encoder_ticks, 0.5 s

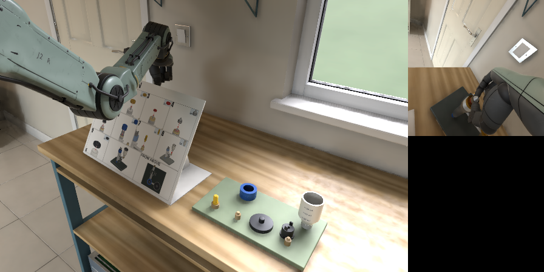R joints -29 44 64 12 -70 -17, 723 427 170, 3 4 -100, 70 72 5, 5, tips 22 38 128, 25 71 131, 8 54 84, -13 50 75. Torso joints 692. Camera 85 -442 565, 62 61 -49, 71 -71 2
1715,2551,2777,2180,1253,1859,5,22,38,128,25,71,131,8,54,84,-13,50,75,692

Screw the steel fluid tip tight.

1714,2551,2777,2179,1253,1860,11,21,35,128,27,75,131,8,54,83,-13,50,75,692
